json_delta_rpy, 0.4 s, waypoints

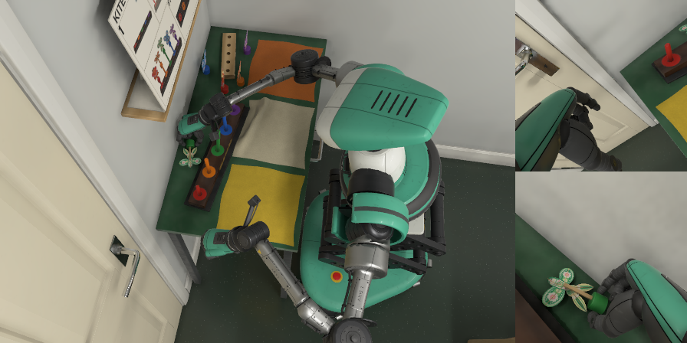R 660 -116 780, 8 9 -99, 98 15 10, 18, tips 15 23 124, 15 69 125, 6 44 74, -10 40 66, -21 39 59. L 476 278 914, 1 1 -100, -100 6 -1, 57, tips 15 2 125, 15 -96 126, 6 -44 74, -10 -40 66, -22 -39 59. Base. Camera 278 706 2293, 8 -44 -89, -99 -14 -2

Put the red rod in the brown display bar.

{"right": {"position": {"x": 0.0, "y": -0.1, "z": 0.0}, "grip": 0.13, "thumb": {"thumb_x": 0.1, "thumb_y": 3.7, "thumb_z": 0.0}, "index": {"index_x": -0.1, "index_y": -4.2, "index_z": 0.0}, "middle": {"middle_x": 0.0, "middle_y": -0.3, "middle_z": 1.3}, "ring": {"ring_x": -0.1, "ring_y": 0.1, "ring_z": 0.0}, "little": {"little_x": 0.3, "little_y": 0.2, "little_z": 0.2}}, "left": {"position": {"x": 0.1, "y": 0.0, "z": -0.1}, "thumb": {"thumb_x": 0.1, "thumb_y": 0.0, "thumb_z": 0.0}, "index": {"index_x": -0.5, "index_y": -0.8, "index_z": -0.4}, "middle": {"middle_x": 0.0, "middle_y": 0.0, "middle_z": 0.1}, "ring": {"ring_x": 0.0, "ring_y": 0.0, "ring_z": 0.1}, "little": {"little_x": 0.1, "little_y": -0.2, "little_z": -0.4}}, "base": {"forward": -0.1, "left": 0.0, "turn_left": 0.0}}
